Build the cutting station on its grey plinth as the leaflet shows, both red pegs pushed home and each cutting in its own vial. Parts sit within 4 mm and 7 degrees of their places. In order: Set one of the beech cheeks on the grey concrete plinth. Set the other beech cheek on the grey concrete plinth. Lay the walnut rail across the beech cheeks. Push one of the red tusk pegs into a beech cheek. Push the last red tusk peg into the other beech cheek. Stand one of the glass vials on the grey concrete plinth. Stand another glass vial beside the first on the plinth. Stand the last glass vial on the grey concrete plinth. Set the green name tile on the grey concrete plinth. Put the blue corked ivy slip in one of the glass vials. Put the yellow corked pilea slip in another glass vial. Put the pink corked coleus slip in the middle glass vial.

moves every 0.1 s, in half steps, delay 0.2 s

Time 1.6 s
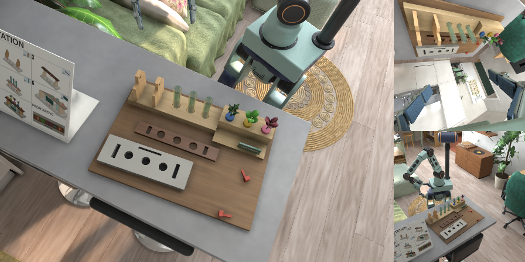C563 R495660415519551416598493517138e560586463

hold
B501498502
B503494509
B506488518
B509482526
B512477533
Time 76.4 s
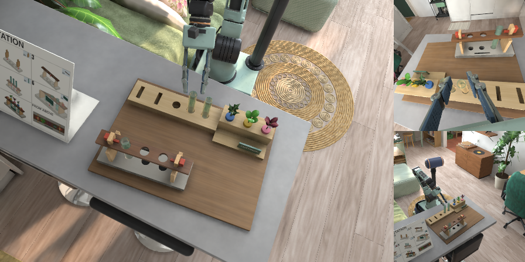C563 R517698388499573432400500502042e562658512

R500522500
hold
hold
R500500500
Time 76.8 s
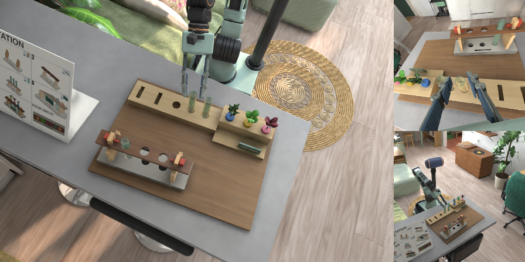C563 R517702388499573431400500502042e561658512

R500502500502500499481
hold
hold
hold
hold
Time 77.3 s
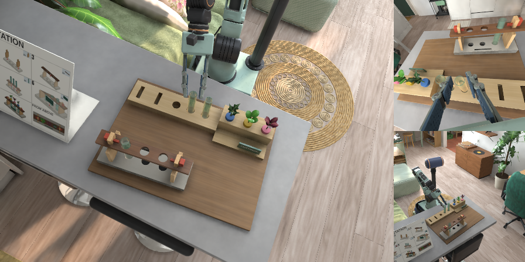C563 R517703388499573432400500502033e561658512

hold
R500500500500500500496
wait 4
R500480500
R500462500
R500450500
R497448497
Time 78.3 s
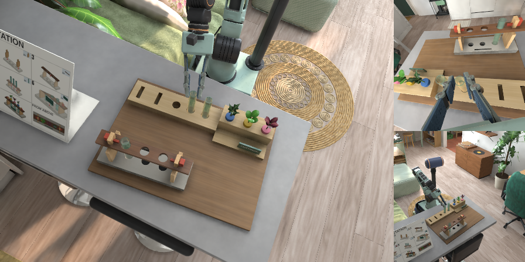C563 R517700388499573432400500502026e562657511

R488444483
R476442467
R461446447
R450450432498500501500
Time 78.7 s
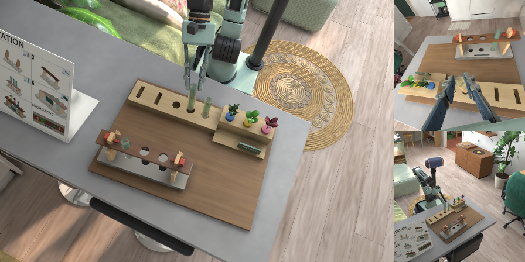C563 R516688386499574432400500502026e560654506

R443460422
R441466421499500503500
R437470418
R438476416
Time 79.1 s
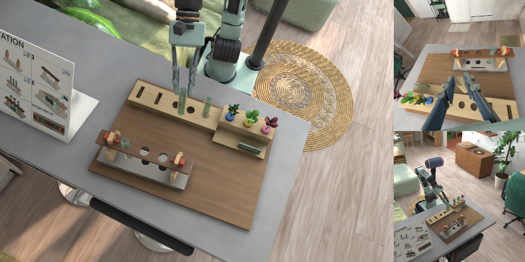C563 R505678372499574433400500501026e553645486

R438480416496500502500e477488394
R439484418
R442492423
R444500429499502503500
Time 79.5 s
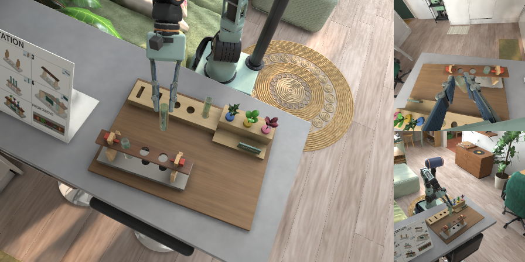C563 R491673353500574433400500500026e548642460

R457508449
R475514469
R491508489
hold
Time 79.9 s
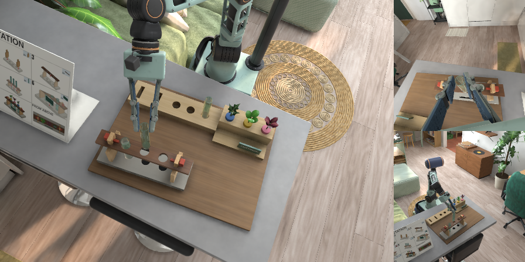C563 R482673341499574433400499501026e547644443

hold
hold
hold
R500502500
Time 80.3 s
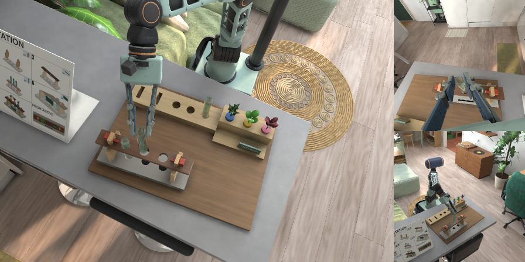C563 R480674339498574432400499501026e547644441

R502502499499498498500
R504504498
R502508499
R502510499
R500508500
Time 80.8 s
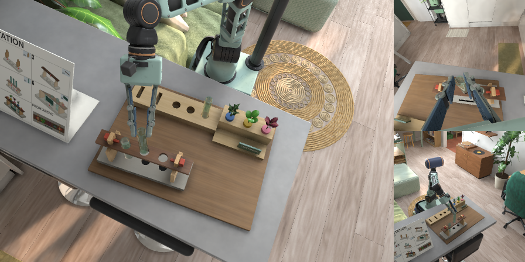C563 R481676339500573432400500500026e547644441

R500508500
R501508502
R501510502
R500508500
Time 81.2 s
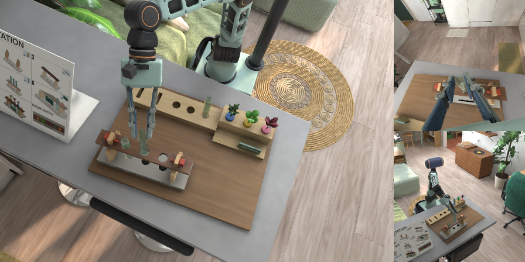C563 R481677339500573432400500500026e547644442

R499506498
R500504500502500499500
hold
hold
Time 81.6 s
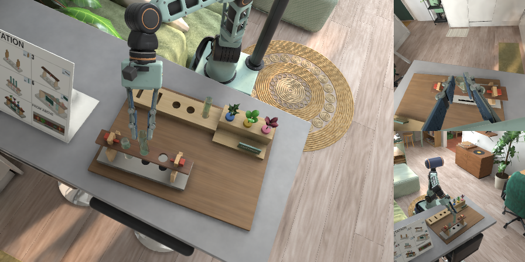C563 R481679339500573432400500500026e547644442

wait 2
R500518500
R500540500
R500556500500502500500
R501560502
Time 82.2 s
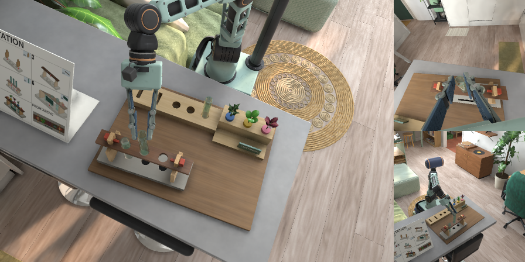C563 R481680339500574433400500500026e547644442

R501560502
R500554500
R500542500500500500500
R500530500
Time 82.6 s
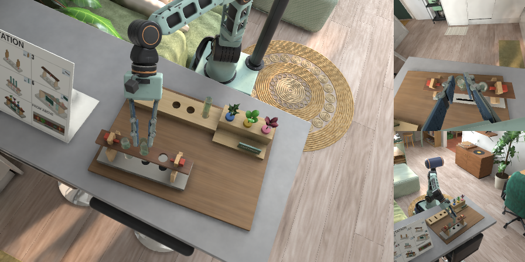C563 R481694339499574432400500501026e547644444

R499524503
R499522503
R500512500
R500504500
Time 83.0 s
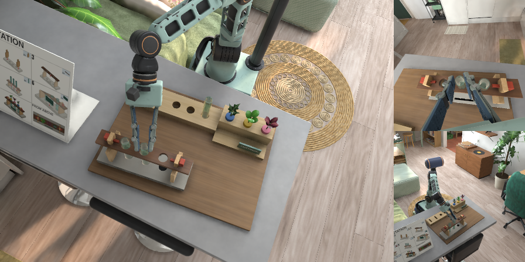C563 R481701339499574432400500501026e547644444

R500500500
hold
R500500500500500500510
R500500500500500500507
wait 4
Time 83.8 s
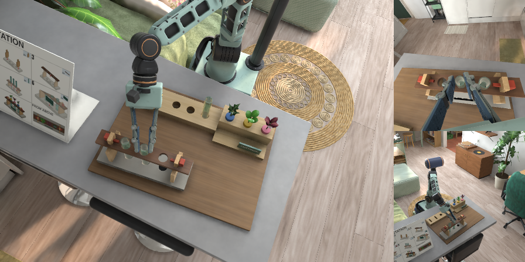C563 R481702339499574432400500501026e547644444

hold
hold
R501496502
R501480506
R502462514
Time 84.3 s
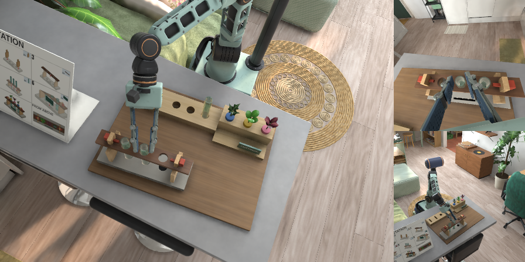C563 R481702339499574432400500501033e547644444

R511452526
R524454535
R549462550
R567474562
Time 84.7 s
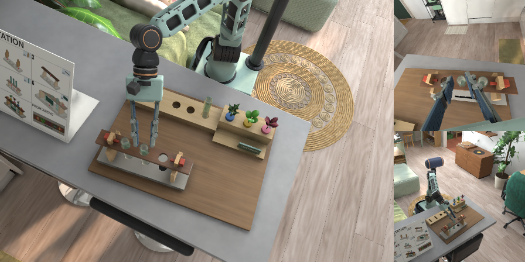C563 R482694343499574432400500501033e548642452

R577482569e498508632
R579490570500502500509
R581496569
R580500567
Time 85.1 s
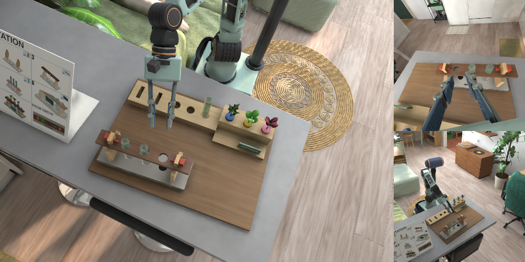C563 R495689355499573432400500502033e548643472

R580506567
R580508567501500497500
R579510563
R574512557
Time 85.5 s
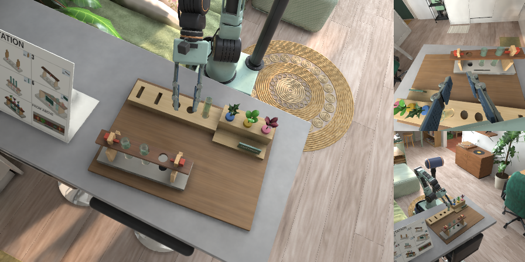C563 R512689370497573431400499503042e552649496

R559512544
R540510530
R520508515
hold
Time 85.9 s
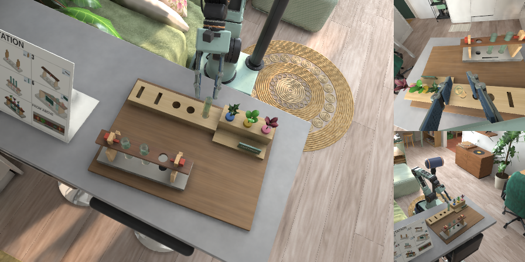C563 R529692383497572431400499504042e560658513

hold
hold
R499514498
R498530496
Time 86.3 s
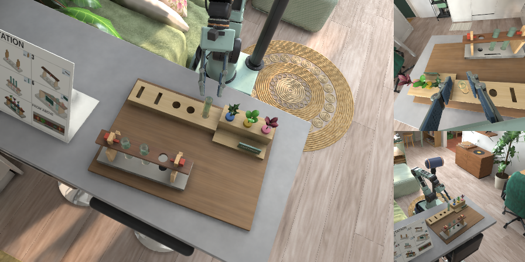C563 R530692384498573432400500503042e560659513

R499538498
R500538500
R500530500
R500522500
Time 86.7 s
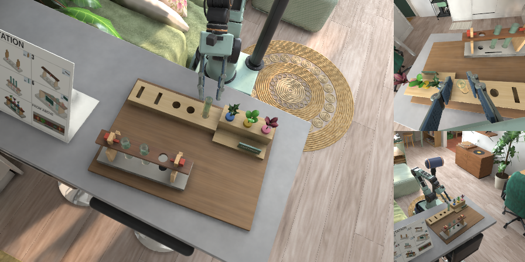C563 R530699383498573432400500503042e559659514

hold
R500502500
hold
R500502500503500501481
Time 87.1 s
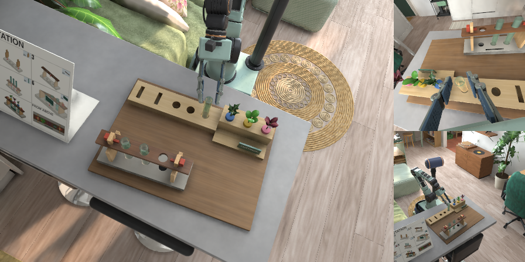C563 R530702383498573432400500503042e559659514

hold
R500500500500500500500
hold
R500500500
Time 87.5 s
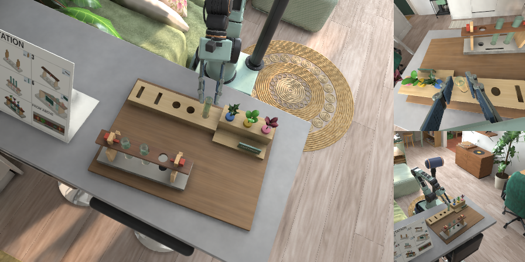C563 R530703383498574432400500503031e560659514

hold
R500500500500500500496
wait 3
Re481502506
Re467506510
R500498500e471506509
R500482500e494500501
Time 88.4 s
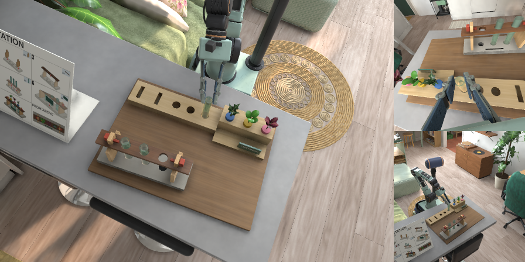C563 R530703383498573432400500503026e556660515

R500462500e506496495
R500452500
R498448496
R488444483
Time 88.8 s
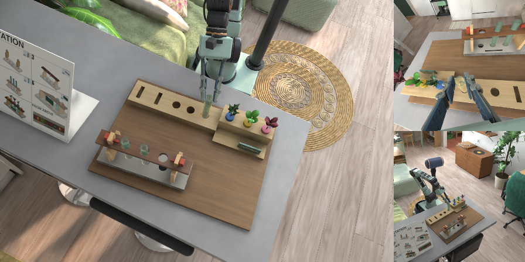C563 R530697384498573432400500503026e555659514

R477442469
R464446448
R453450433
R446458423498498501500
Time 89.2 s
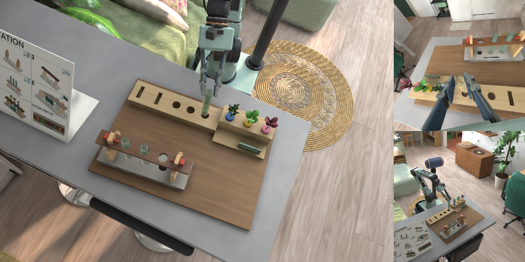C563 R527685379498574432400500503026e553653505

R442464419
R439472418
R441476417
R442480419
